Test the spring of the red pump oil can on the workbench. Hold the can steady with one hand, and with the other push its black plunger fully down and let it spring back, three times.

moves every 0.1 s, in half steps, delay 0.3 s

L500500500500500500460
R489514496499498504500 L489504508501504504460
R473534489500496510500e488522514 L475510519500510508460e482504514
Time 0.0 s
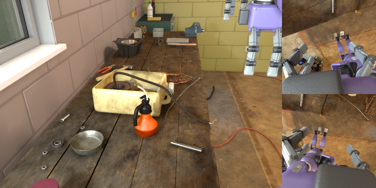C526 R592542501500600500525500597128e649520548 L578559408500600500525500597128e609537340

R454556484499492518500e481532520 L459516532498518513500e474504523
R441572478498490523500 L445520543497522517500
R436578475497490527500 L440520548497524519460
R436578475497490527500 L441520546500526520460
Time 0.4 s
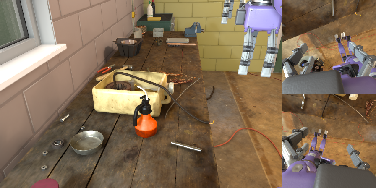C526 R588547500494600500523502597128e648522549 L575560411496600500530502595123e607537341

R438580475497488527500e480546526 L441522546500526520460
R436580473495488529500e480546524 L439522546500526520460
R434580476495488529500e485540519 L437522546500524520460
R436580475497488527500e486534515 L439520546498524521476
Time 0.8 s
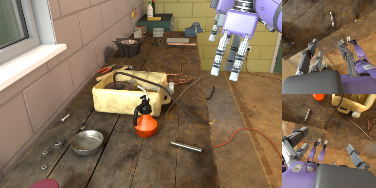C526 R574564494476597497515507599128e645530554 L562565421482598500547508588054e601537347

R436580473497490527500e484532511 L439520546498526521500
R436578473497490529500 L439520546500526520500
R436582473497488529500 L439522546500526520500
R436580473495488527500 L440522548500526520500
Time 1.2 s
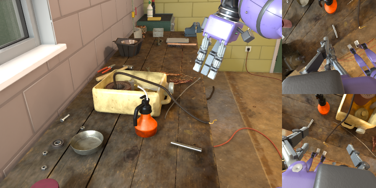C526 R560581489457590492504511599128e640539557 L548569431469595503561518577000e596538353

R436580475495488527500 L440520548500526520500e483508519
R436580475497490529500 L439520546500524520500e485508519
R436580475497490529500 L441520546500524520500e483512519
R436580473497488527500 L441522546498526521500e481514520
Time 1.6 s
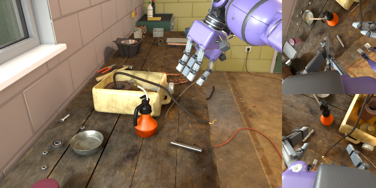C526 R546599483441579486494513599128e634547559 L535574441457590509572528563000e591540358

R436580473497488529500 L440520548498526521500
R436582475497488529500 L440520548500526520500
R449570479498490523500 L450518538501522516500
R465546486499494516500 L464512525500514512500
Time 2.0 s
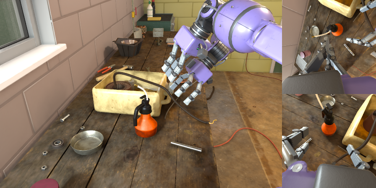C526 R532616477428566479483512598128e626559558 L522579451447583517578540548000e587543363

R480522492498498511500 L482504514500508508500
R493508497 L497500505
R498502500500500502500 L500498500
hold
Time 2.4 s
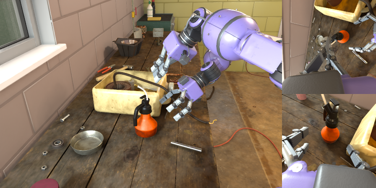C526 R523629473420554474475511596128e620574556 L512582459441577524579548537000e583546367

hold
hold
hold
hold
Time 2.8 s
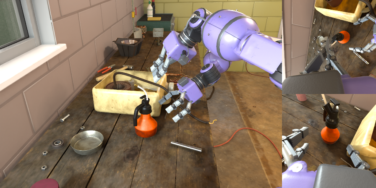C526 R522630472419553473475510596128e619576556 L512582459441577525579549536000e583547367

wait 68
R485510497
R468520492e480508481
R453530488e472512473
R445532488
R443536486
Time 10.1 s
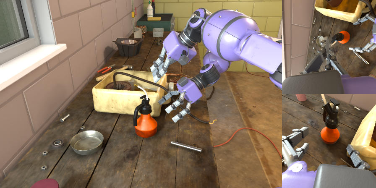C526 R522630472419553473475510596128e618577555 L512582459441577525579549536000e583547367

R444536486
R451532489
R460526491500500500463
R471518495
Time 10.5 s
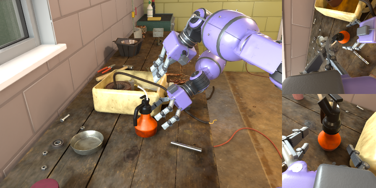C526 R509637469420553473475510596128e611581547 L512582459441577525579549536000e583547367

R481510497
hold
R498502500
hold
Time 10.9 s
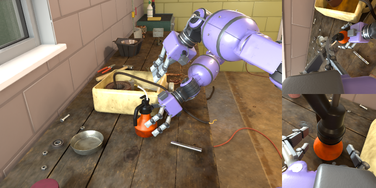C526 R500643467420553473475510596128e606585541 L512582459441577525579549536000e583547367

R500500500
hold
hold
R500500500500500500494
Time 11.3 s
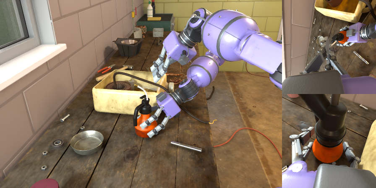C526 R499644467420553473475510596096e606586540 L512582459441577525579549536000e583547367

hold
hold
hold
hold
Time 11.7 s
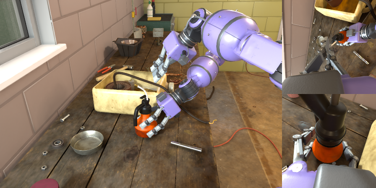C526 R499644467420553473475510596096e606586540 L512582459441577525579549536000e583547367

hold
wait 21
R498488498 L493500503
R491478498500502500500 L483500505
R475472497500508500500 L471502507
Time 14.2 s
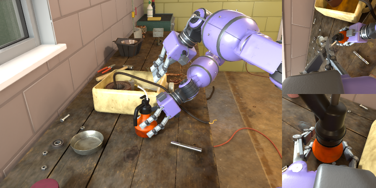C526 R499644467420553473475510596095e606586540 L512582459441577525579549536000e583547367

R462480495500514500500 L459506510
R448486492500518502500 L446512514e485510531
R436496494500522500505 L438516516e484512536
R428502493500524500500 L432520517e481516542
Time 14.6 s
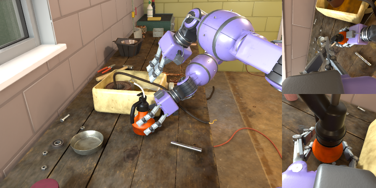C526 R495640467419553477479510597096e605584538 L507582460441577525579549536000e582547370

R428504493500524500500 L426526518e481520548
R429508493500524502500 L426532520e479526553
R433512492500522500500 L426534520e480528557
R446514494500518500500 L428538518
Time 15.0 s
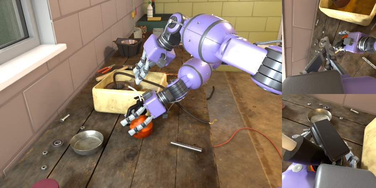C526 R481639465416553490495511599097e598585524 L493586464441577525579549536000e578550378

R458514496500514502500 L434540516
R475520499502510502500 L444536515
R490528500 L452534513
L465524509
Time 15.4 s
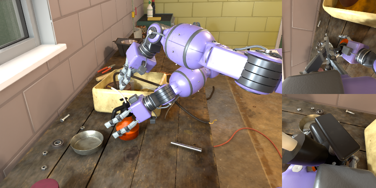C526 R468640463416554502510511599096e593590503 L478594467442577525580548536000e573556391

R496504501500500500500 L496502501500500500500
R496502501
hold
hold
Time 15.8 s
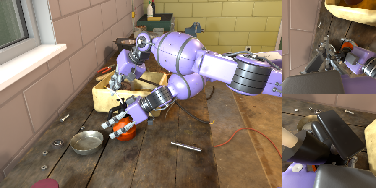C526 R466641463417555505513510599091e592592496 L470600470442577525580549536000e571563402

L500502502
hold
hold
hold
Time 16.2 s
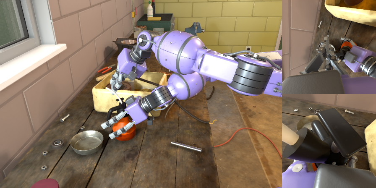C526 R466641463416555505513510599091e592592496 L471599469441577525580549536000e571562400

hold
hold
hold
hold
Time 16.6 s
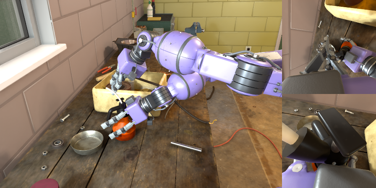C526 R466641463416554505513510599091e592592496 L471599469441577525580549536000e571562400

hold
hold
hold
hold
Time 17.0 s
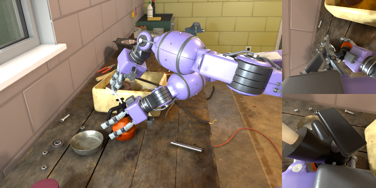C526 R466641463416554505513510599091e592592496 L471599469441577525580549536000e571562400

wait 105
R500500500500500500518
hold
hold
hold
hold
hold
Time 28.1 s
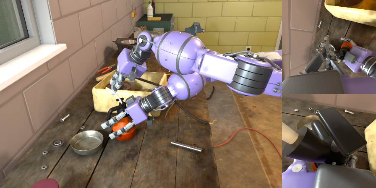C526 R466641463416554505513510599091e592592496 L471599469441577525580549536000e571562400

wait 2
R502500500
R508500500
R518502501
R529506503500500502500
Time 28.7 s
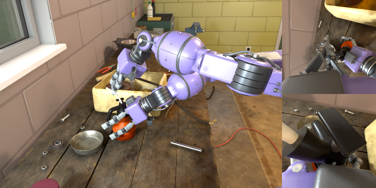C526 R466641463416554505513510599109e592592496 L471599469441577525580549536000e571562400

R537510503
R537512501500500502500
R529512501
R518510501
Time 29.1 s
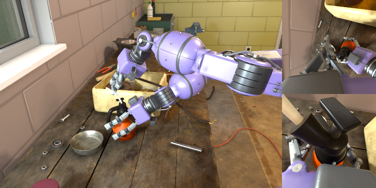C526 R470642463416554505513510599109e593590502 L471599469441577525580549536000e571562400

hold
hold
R500502500500500500479
hold
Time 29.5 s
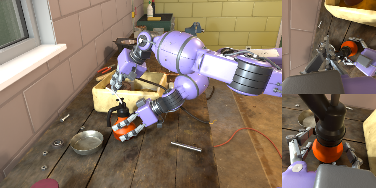C526 R476644463415553505512510599109e594590509 L471599469441577525580549536000e571562400

hold
hold
hold
hold
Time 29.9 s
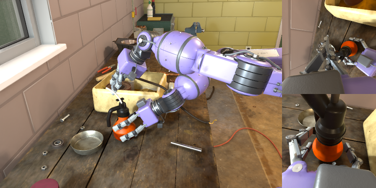C526 R476644463415553505512510599109e594590509 L471599469441577525580549536000e571562400

hold
hold
R500500500500500500492
hold
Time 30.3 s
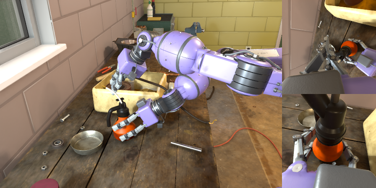C526 R476644463415553505513510599095e594590509 L471599469441577525580549536000e571562400

hold
hold
hold
hold
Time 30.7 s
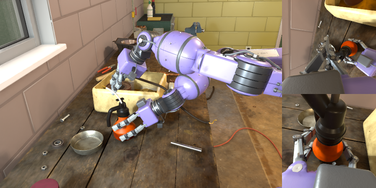C526 R476644463415553505513510599095e594590509 L471599469441577525580549536000e571562400

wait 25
R494494499
R488490500
R476488500
R467490498
R465494496
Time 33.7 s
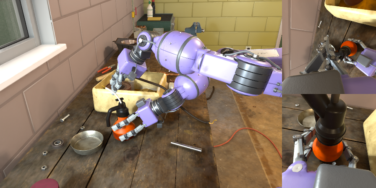C526 R475644463415553505512510599095e594590509 L470599469441577525580549536000e571562400

R467498498
R476504500
R486506501
hold
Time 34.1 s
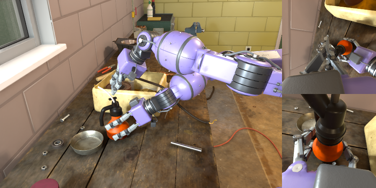C526 R468643463415553505513510599095e593591501 L470599469441577525580549536000e571562400

hold
hold
hold
hold
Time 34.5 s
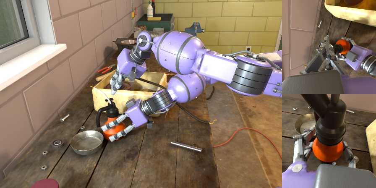C526 R466644463415553505512510599095e592593496 L470599469441577525580549536000e571562400

hold
hold
hold
hold
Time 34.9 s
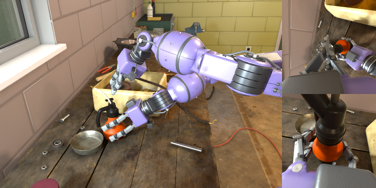C526 R466644463415553505512510599095e592593496 L470599469442577525580549536000e571562400

hold
hold
hold
hold
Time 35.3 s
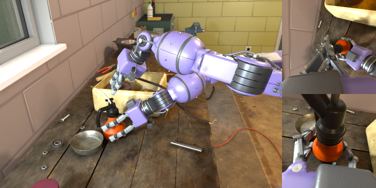C526 R466644463415553505513510599095e592593496 L470599469442577525580549536000e571562400

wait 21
L500500500
L488504502
L478510504500500502500
R500500500 L485514505
L494516501
L500522498
L502530498
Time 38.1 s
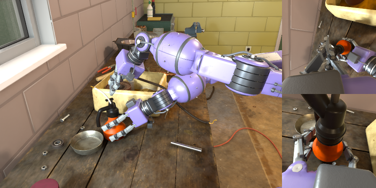C526 R466644463415553505513510599095e592593496 L469600470441577525580549536000e571564403

L500530500
L500532500
L500532500
L500538500
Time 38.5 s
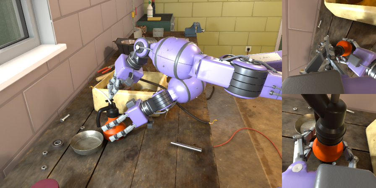C526 R466644463415553505513510599095e592594496 L467605470441577525579549536000e570566403

L498542500
L496544501
hold
L496544499
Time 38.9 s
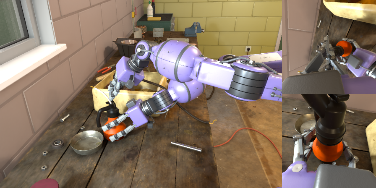C526 R466644463415553505513510599095e592594495 L468606470439576525578551536000e570567402

hold
hold
hold
L496544499
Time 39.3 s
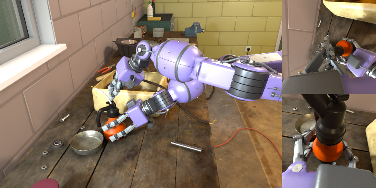C526 R466644463415552505513510599095e592594495 L468606470439575524578552536000e570567402

hold
hold
hold
hold
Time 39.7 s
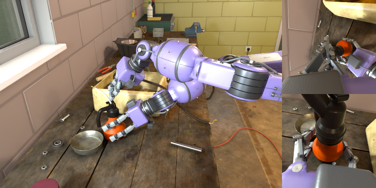C526 R466644463415552505513510599095e592594495 L468606470439575524578552535000e570567402

hold
hold
hold
hold
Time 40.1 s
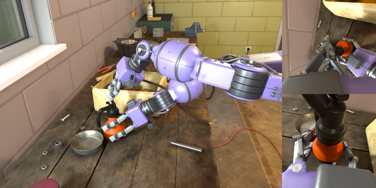C526 R466644463415552505513510599095e592594495 L468606470439575524578552535000e570567402

hold
hold
L496530499
L496516499
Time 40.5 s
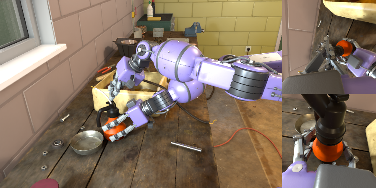C526 R466644463415552505513510599095e592594495 L468606470439575524578552535000e570567402

L496500499e499492506
L498486500
L500478500
L500482500
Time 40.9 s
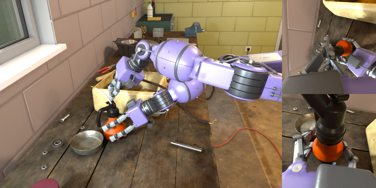C526 R466644463415552505512510599095e592594496 L468606470440576524578551535000e570567402

L500486500
hold
L500510500
L500526500
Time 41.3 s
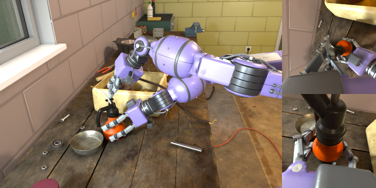C526 R466644463415553505512510599095e592593496 L467603470441577525579549536000e570565403

L500536500
L500536500
L502536500
L500540500
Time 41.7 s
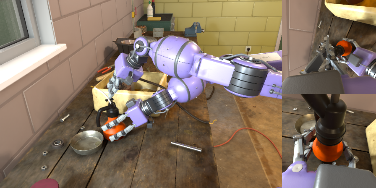C526 R466644463415553505513510599095e592593496 L467604470441577525579549536000e570565403

L498544500
hold
L496544499
L496542499
